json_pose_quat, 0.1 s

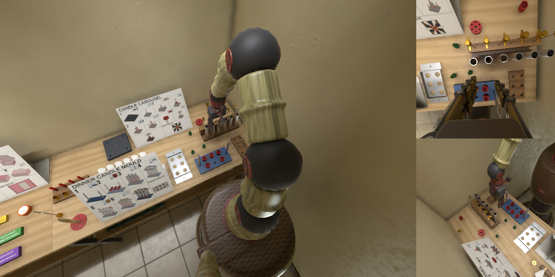R 533 -122 1012, 1 0 -100, -7 -100 -1, 46. Base. Camera 39 161 1853, 45 -21 -87, -43 -90 0
{"arm": {"position": [0.533, -0.122, 1.012], "rotation": [0.002, -0.999, 0.033, -0.004], "gripper": 0.046}, "base": [0.000, 0.000, 0.000]}

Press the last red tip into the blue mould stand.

{"arm": {"position": [0.581, -0.158, 1.034], "rotation": [0.000, -0.999, 0.051, -0.002]}}
